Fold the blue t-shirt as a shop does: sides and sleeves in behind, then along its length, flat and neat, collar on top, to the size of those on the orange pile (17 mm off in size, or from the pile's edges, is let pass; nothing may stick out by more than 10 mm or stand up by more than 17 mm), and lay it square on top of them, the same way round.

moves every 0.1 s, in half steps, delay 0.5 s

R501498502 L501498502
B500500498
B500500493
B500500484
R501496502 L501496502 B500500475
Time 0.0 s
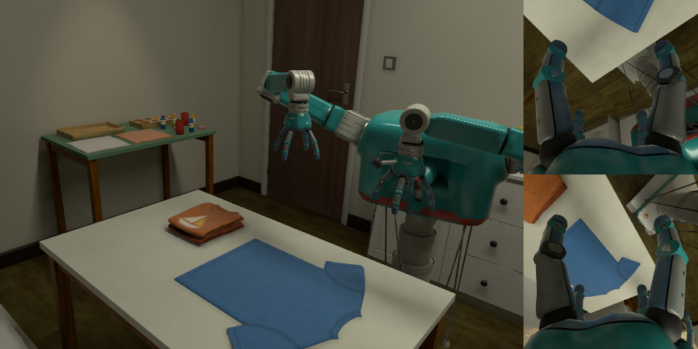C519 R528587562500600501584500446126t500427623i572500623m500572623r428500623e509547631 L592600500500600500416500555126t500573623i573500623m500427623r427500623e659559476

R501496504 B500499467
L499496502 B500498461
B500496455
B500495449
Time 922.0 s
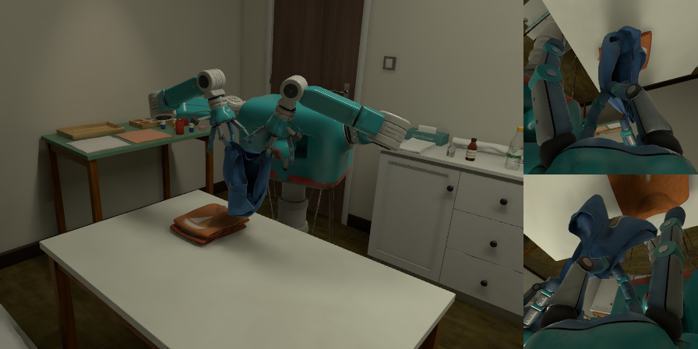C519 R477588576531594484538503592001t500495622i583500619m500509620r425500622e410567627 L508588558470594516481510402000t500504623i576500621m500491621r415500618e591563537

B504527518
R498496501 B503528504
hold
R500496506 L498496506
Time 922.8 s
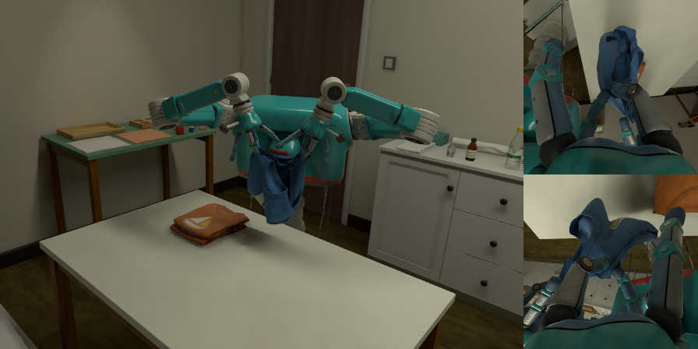C519 R497588563534594493513503599001t500495622i583500619m500509620r425500622e419567595 L531588554467594507507510401000t500504623i576500621m500491621r415500618e617563556

L501496502
hold
hold
B500500500
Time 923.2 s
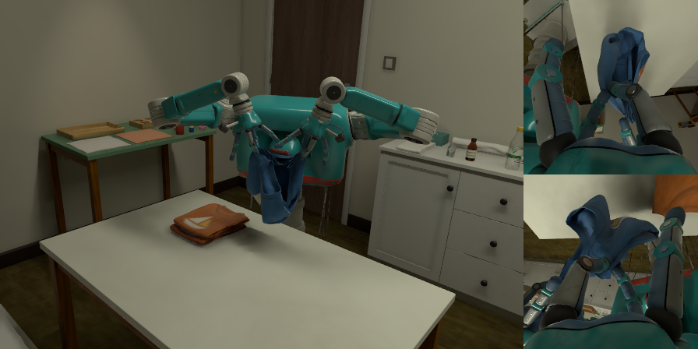C519 R497588563534594493513503599001t500495622i583500619m500509620r425500622e419567595 L531588554467594507507510401000t500504623i576500621m500491621r415500618e617563556

hold
hold
L499498502
R498498499
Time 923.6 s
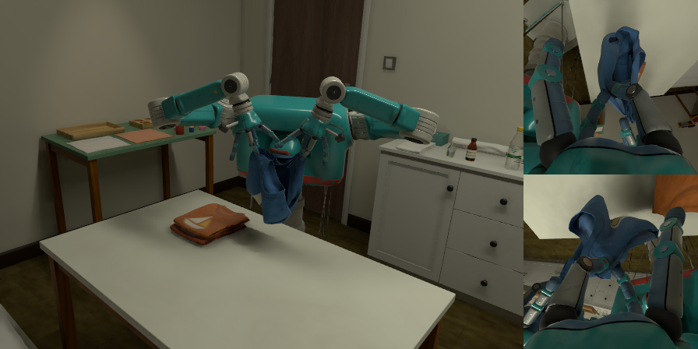C519 R497588563534594493513503599001t500495622i583500619m500509620r425500622e419567595 L531588554467594507507510401000t500504623i576500621m500491621r415500618e617563556

L499498502
hold
hold
hold
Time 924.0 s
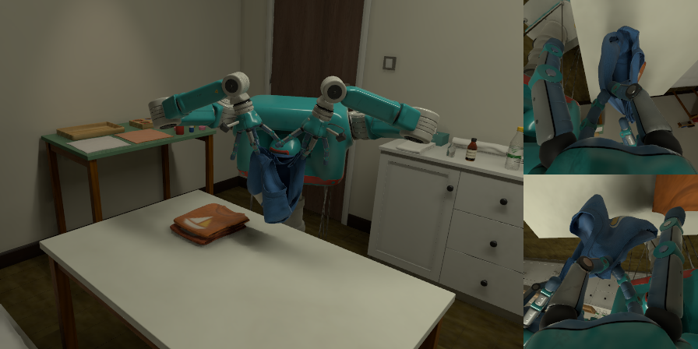C519 R498588564534594493512503599001t500495622i583500619m500509620r425500622e419567595 L532588555466594507508510401000t500504623i576500621m500491621r415500618e617563557

hold
L501496502
hold
hold
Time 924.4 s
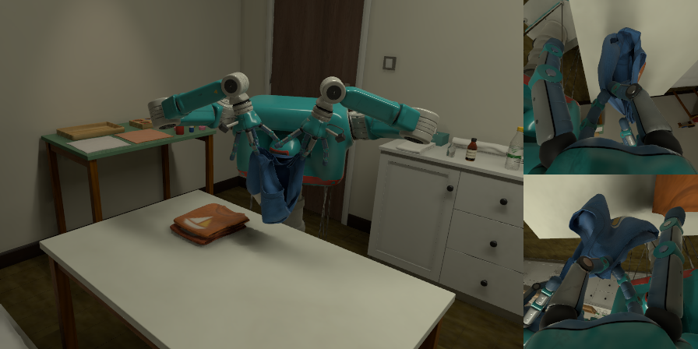C519 R497588564534594493512503599001t500495622i583500619m500509620r425500622e419567595 L531588555467594507507510401000t500504623i576500621m500491621r415500618e617563556

hold
hold
hold
hold
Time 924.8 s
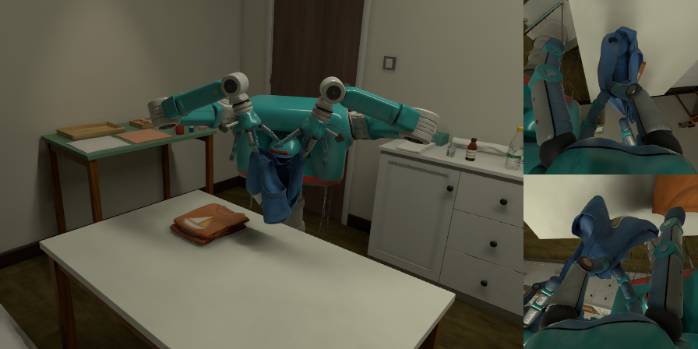C519 R497588564534594493513503599001t500495622i583500619m500509620r425500622e419567595 L531588555467594507507510401000t500504623i576500621m500491621r415500618e617563556

hold
hold
hold
hold
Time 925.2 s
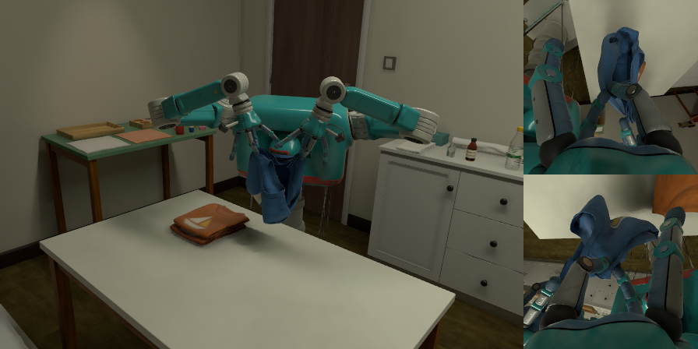C519 R497588563534594493513503599001t500495622i583500619m500509620r425500622e419567595 L531588554467594507507510401000t500504623i576500621m500491621r415500618e617563556

hold
hold
hold
hold
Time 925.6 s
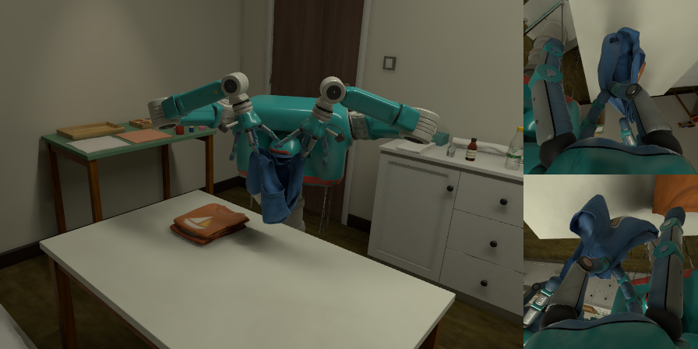C519 R497588563534594493513503599001t500495622i583500619m500509620r425500622e419567595 L531588554467594507507510401000t500504623i576500621m500491621r415500618e617563556

hold
hold
hold
hold
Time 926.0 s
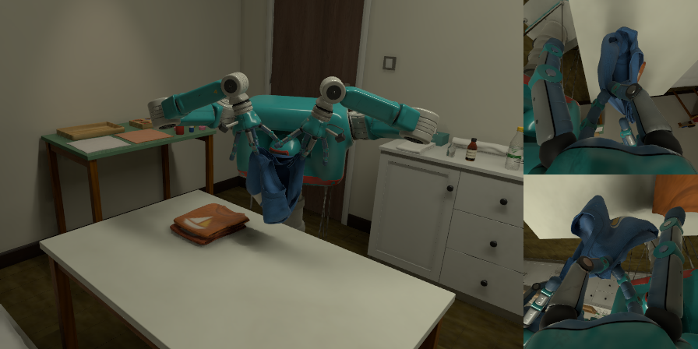C519 R497588563534594493513503599001t500495622i583500619m500509620r425500622e419567595 L531588554467594507507510401000t500504623i576500621m500491621r415500618e617563556

hold
R505498497 L504498499
R508498492 L510498494
R514500487 L513500489
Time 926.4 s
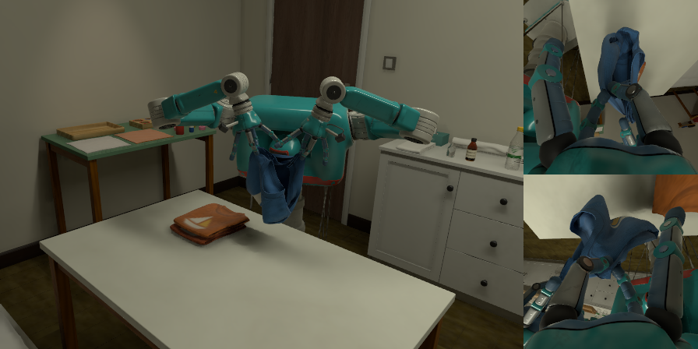C519 R497588563534594493513503599001t500495622i583500619m500509620r425500622e419567595 L531588554467594507507510401000t500504623i576500621m500491621r415500618e617563556

R517500484 L516500486
R520502481 L521502483
R523504477 L524504482
R523506475 L524508480
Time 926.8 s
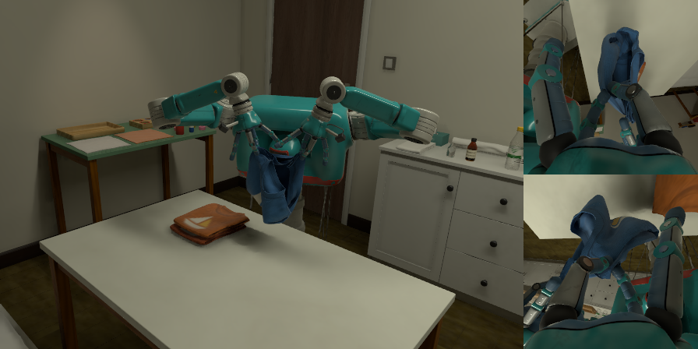C519 R497588563534594493513503599001t500495622i583500619m500509620r425500622e419567595 L531588554467594507507510401000t500504623i576500621m500491621r415500618e617563556

R523508477 L522510479
R520510481 L519510483
R515510483 L516510486
R510512488 L511512491500502500500
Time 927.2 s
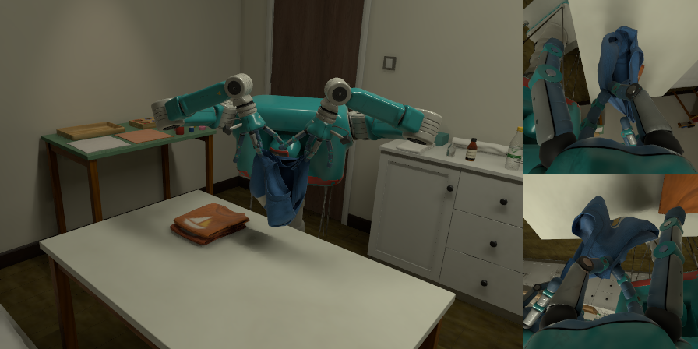C519 R500588560534594493513503599001t500495622i583500619m500509620r425500622e423567593 L534588551466594507507510401000t500504623i576500621m500491621r415500618e620564557

R506514493 L506514493
R504518495 L504518493498500499500
R504520495 L504520495
R503524497 L503524497
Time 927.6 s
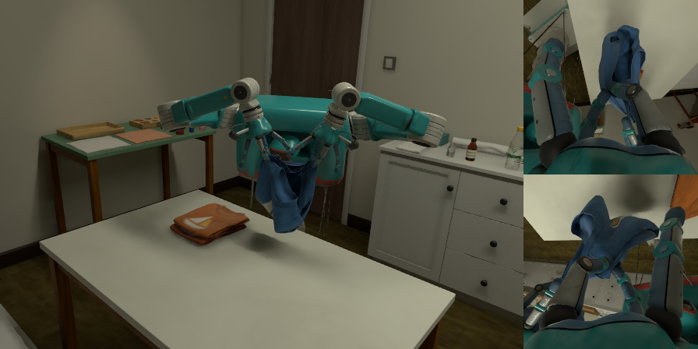C519 R506591554534594493512503599001t500495622i583500619m500509620r425500622e429568590 L540591546466594507507510401000t500504623i576500621m500491621r415500618e624566558

R501526498 L501526496
R501528498 L501528496
R501528498 L500528500
R500526500 L500526500
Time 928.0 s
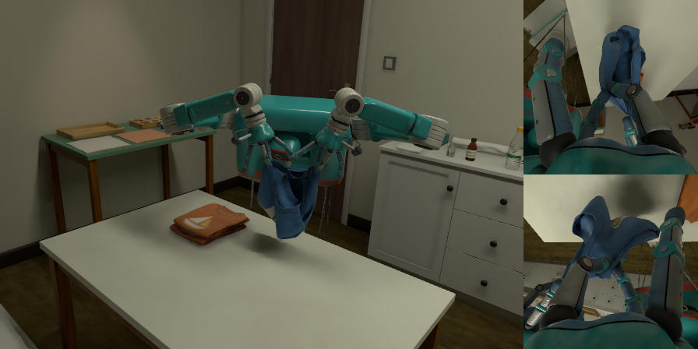C519 R508595551534594493513503599001t500495622i583500619m500509620r425500622e430570589 L541595544467594507506510401000t500504623i576500621m500491621r415500618e626568558

R499526502 L500526500
R499524502 L501524502
R501520504 L500520506
R499520510 L497520510
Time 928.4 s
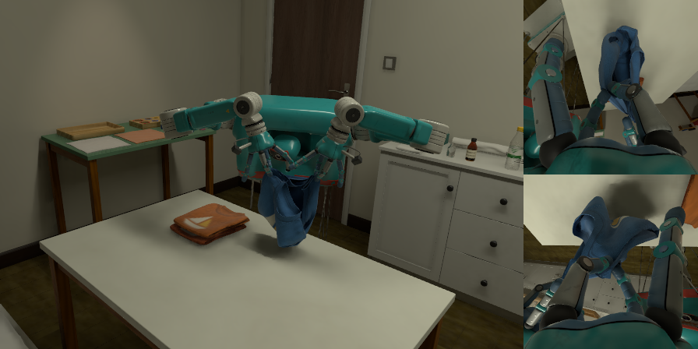C519 R508601550534594493513503599001t500495622i583500619m500509620r425500622e430574588 L542602542467594507507510401000t500504623i576500621m500491621r415500618e627572558

R496518513 L497518512
R496518515e488504505 L496516513
R496518515 L498518516
R498514516 L498518516
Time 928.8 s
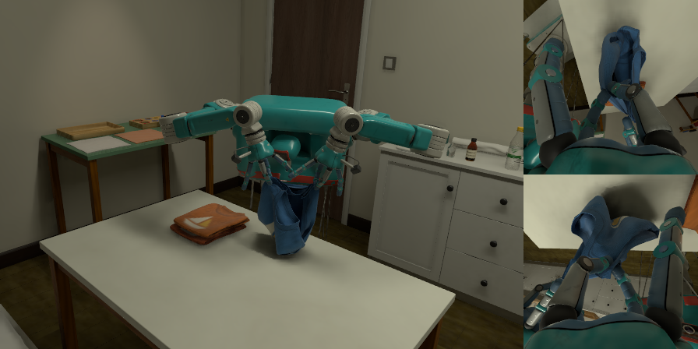C519 R508608550534594493513503599001t500495622i583500619m500509620r425500622e429578589 L542608542467594507506510401000t500504623i576500621m500491621r415500618e627575558

R498514516 L498514514
R498516516 L498514516
R498514516 L498514516
R498512516 L498512516
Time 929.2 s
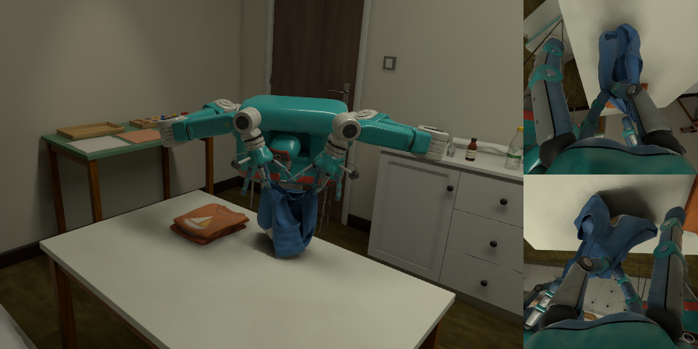C519 R507612552534594493513503599001t500495622i583500619m500509620r425500622e427580590 L541612544467594507507510401000t500504623i576500621m500491621r415500618e628577558

R498512514 L498510516
R500508515 L498510514
R501506513 L501508513
R499504510 L500504508
